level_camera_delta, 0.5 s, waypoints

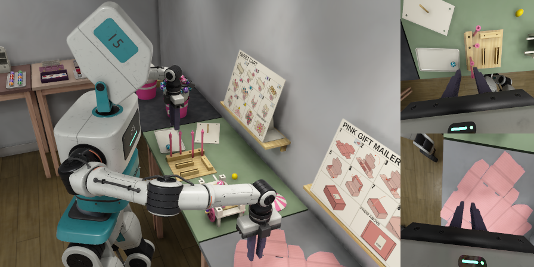R 185 947 811, 0 100 0, 93 0 36, 20. L -111 866 1504, 0 100 0, 43 0 -90, 39. Base. Camera 1054, 0 52 85, 100 -1 0

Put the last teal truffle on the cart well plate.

R500500500501500500500 L463587563500463500500 B500500500
